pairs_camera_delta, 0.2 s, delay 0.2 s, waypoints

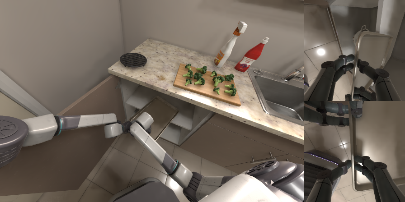R -49 240 744, -5 56 82, 62 -63 47, 4, tips 0 -14 145, 12 7 146, -12 7 146. L -131 190 788, 40 9 91, 49 -86 -13, 0, tips 0 9 145, 12 -8 146, -12 -8 146. Camera 759, 11 -63 -77

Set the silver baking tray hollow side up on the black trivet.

R: position x=+0 y=+0 z=+1 rotation rx=-0.2 ry=-0.3 rz=-0.6 grip=+8 thumb thumb_x=+0 thumb_y=-5 thumb_z=+1 index index_x=+0 index_y=+5 index_z=+0 middle middle_x=+0 middle_y=+4 middle_z=+1 | L: position x=+1 y=-1 z=-1 rotation rx=+0.4 ry=+0.1 rz=-0.1 grip=+1 thumb thumb_x=+0 thumb_y=-22 thumb_z=-12 index index_x=+0 index_y=+17 index_z=-8 middle middle_x=+0 middle_y=+17 middle_z=-8
